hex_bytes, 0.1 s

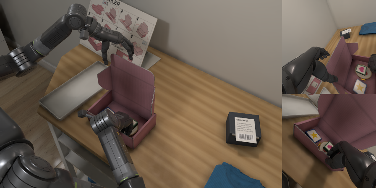R -98 986 699, 0 100 0, 42 0 91, 0, tips 16 41 124, 21 54 125, 4 51 125, -13 49 122, -27 50 109. L -95 771 890, 16 98 -14, -97 14 -18, 81, tips 15 1 125, 21 -95 125, 4 -95 125, -12 -95 122, -28 -96 107. Base. Camera 1047, -1 74 68, 100 1 0

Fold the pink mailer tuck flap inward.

8237E97F07FE7FE826FFF8008008008008008008017F28037FE7F3803800800800800800800800800800284800800800800800800800800800800800800800800800800800800
